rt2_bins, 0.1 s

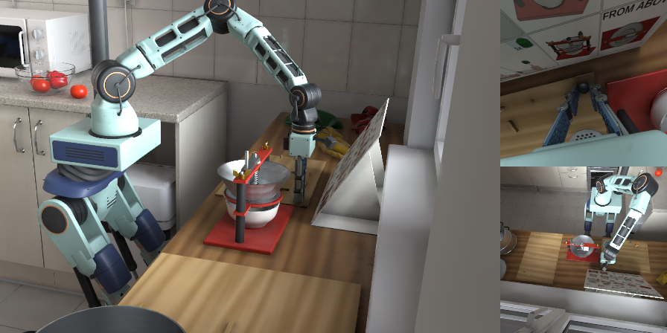R 563 63 33, 1 0 -100, 1 -100 0, 24. Base. Camera 794 -1444 663, -23 91 -34, 97 26 3

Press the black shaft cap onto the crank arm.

0 128 128 128 128 128 128 233 128 128 128
